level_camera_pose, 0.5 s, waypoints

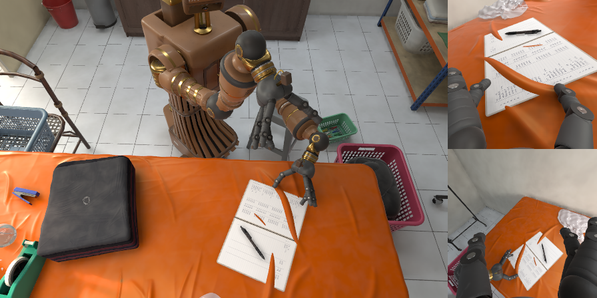R 173 576 420, 46 50 -73, -85 0 -53, 126, tips 0 -76 145, 23 103 129, 0 74 146, -23 103 129. L 258 1047 458, -50 48 -72, -70 27 66, 112, tips 0 66 144, 23 -100 131, 0 -63 147, -23 -103 129. Camera 1878, 0 84 54, 100 0 0
R543644355546550427415500447126t500500500i500500500m500500500r500500500 L564762365450548428430527566112t500500500i500500500m500500500r500500500

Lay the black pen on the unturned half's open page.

Ri500499501 L565762366451548428430527566113t500500501i500497497
